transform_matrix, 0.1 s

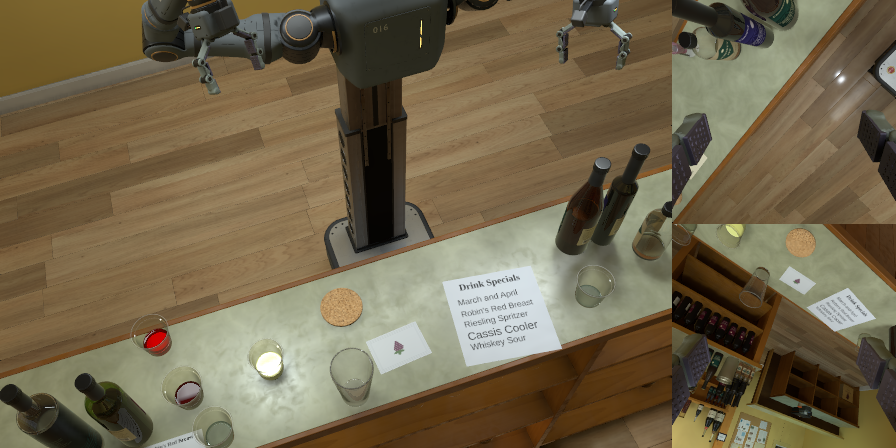R 294 -384 1594, 53 10 -84, -53 81 -24, 106. L 386 338 1460, 38 -5 -92, -73 -63 -27, 106. Camera 1261 -418 2504, -54 10 -83, 30 95 -8
right matrix: -0.666 -0.529 0.527 0.294 -0.572 0.815 0.096 -0.384 -0.480 -0.237 -0.845 1.594; gripper: 0.106
left matrix: 0.570 -0.728 0.382 0.386 -0.775 -0.631 -0.046 0.338 0.274 -0.270 -0.923 1.460; gripper: 0.106

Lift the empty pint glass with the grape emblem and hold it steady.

right matrix: -0.638 -0.553 0.535 0.303 -0.600 0.793 0.104 -0.385 -0.482 -0.255 -0.838 1.594
left matrix: 0.557 -0.727 0.401 0.396 -0.773 -0.631 -0.070 0.339 0.304 -0.271 -0.913 1.463
